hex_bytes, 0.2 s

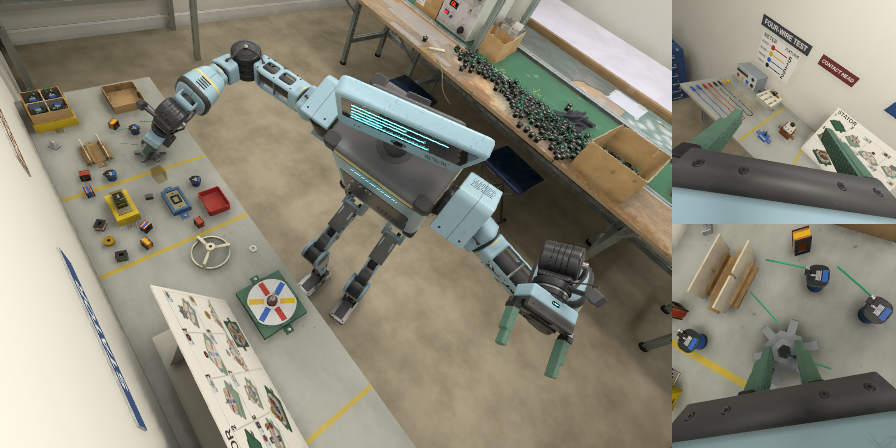R -406 934 883, -47 87 13, 25 -1 97, 30. L 502 580 184, -43 32 -84, -90 -22 38, 110. Base. Camera 968, 19 79 58, 97 -23 0

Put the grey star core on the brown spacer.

87E802722800800800FFF800800800800800800000800800800
